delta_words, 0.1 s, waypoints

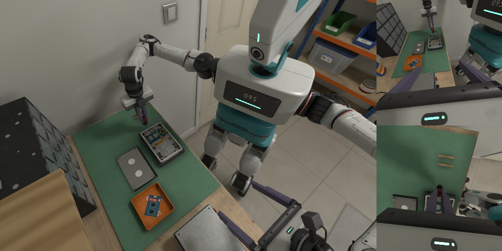R -217 685 554, 0 100 -1, 80 0 60, 12. L 148 548 142, -50 58 65, 79 0 61, 128. Base. Camera 1648, 0 80 60, 100 0 0

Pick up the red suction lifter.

R left 2 up 13 near 20 tipaway 0 close 12 L right 0 cw 1 B500500500
